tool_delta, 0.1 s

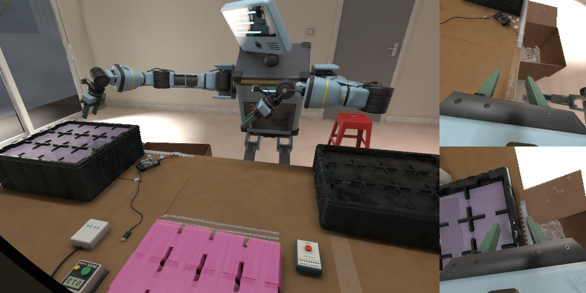R -657 356 1113, -50 86 12, 24 1 97, 56. L 98 352 925, -70 69 18, 25 0 97, 55. Camera 560, -1 45 89, 100 3 0

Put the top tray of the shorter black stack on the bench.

R500500497500500500500
